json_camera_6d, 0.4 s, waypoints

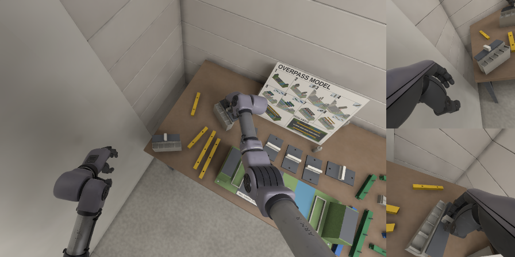R 187 -104 915, 0 36 93, -46 -83 32, 11, tips 15 34 124, 22 60 125, 5 59 126, -11 40 66, -27 37 59. L -331 139 727, 0 36 93, 0 93 -36, 40, tips 15 -19 124, 23 -74 125, 5 -74 125, -11 -40 66, -27 -37 59. Base. Head 0 69. Camera 935, 0 -36 -93
{"right": {"position": [0.187, -0.104, 0.915], "rotation": [-0.887, 0.431, -0.163, -0.461, -0.827, 0.323], "gripper": 0.011, "thumb": [0.015, 0.034, 0.124], "index": [0.022, 0.060, 0.125], "middle": [0.005, 0.059, 0.126], "ring": [-0.011, 0.040, 0.066], "little": [-0.027, 0.037, 0.059]}, "left": {"position": [-0.331, 0.139, 0.727], "rotation": [1.000, -0.003, 0.001, 0.003, 0.932, -0.362], "gripper": 0.040, "thumb": [0.015, -0.019, 0.124], "index": [0.023, -0.074, 0.125], "middle": [0.005, -0.074, 0.125], "ring": [-0.011, -0.040, 0.066], "little": [-0.027, -0.037, 0.059]}, "base": [0.000, 0.000, 0.000], "head": [-0.002, 1.200]}

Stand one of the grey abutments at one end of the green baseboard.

{"right": {"position": [0.188, -0.106, 0.908], "rotation": [-0.887, 0.431, -0.163, -0.461, -0.826, 0.324], "gripper": 0.000, "thumb": [0.016, 0.048, 0.119], "index": [0.021, 0.055, 0.123], "middle": [0.005, 0.052, 0.122], "ring": [-0.011, 0.040, 0.064], "little": [-0.027, 0.038, 0.058]}, "left": {"position": [-0.331, 0.139, 0.726], "rotation": [1.000, -0.003, 0.001, 0.003, 0.932, -0.362], "gripper": 0.040, "thumb": [0.015, -0.019, 0.124], "index": [0.023, -0.074, 0.125], "middle": [0.005, -0.075, 0.125], "ring": [-0.011, -0.040, 0.066], "little": [-0.027, -0.037, 0.060]}, "base": [0.000, 0.000, 0.000], "head": [-0.004, 1.200]}
